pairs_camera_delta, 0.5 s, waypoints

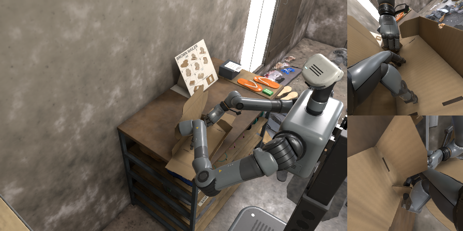R 191 38 1758, -55 31 77, -54 58 -61, 0, tips 14 31 106, 24 46 104, 6 47 63, -14 43 56. L 126 139 1663, 0 71 71, -46 63 -63, 96, tips 17 11 122, 29 -106 123, 6 -107 125, -18 -107 121. Base. Camera 1249, 0 -73 -68

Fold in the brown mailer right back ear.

R: position x=-5 y=+12 z=+15 rotation rx=-0.7 ry=+0.4 rz=-1.1 thumb thumb_x=+5 thumb_y=+18 thumb_z=-7 index index_x=-1 index_y=-9 index_z=-5 middle middle_x=+0 middle_y=-2 middle_z=+1 ring ring_x=+0 ring_y=+0 ring_z=+0 | L: position x=+0 y=+18 z=+12 rotation rx=-2.4 ry=+0.7 rz=+0.0 grip=-10 thumb thumb_x=+2 thumb_y=-3 thumb_z=+0 index index_x=+0 index_y=+0 index_z=+0 middle middle_x=+0 middle_y=+11 middle_z=+3 | base forward=+0 left=+0 turn_left=+0.1
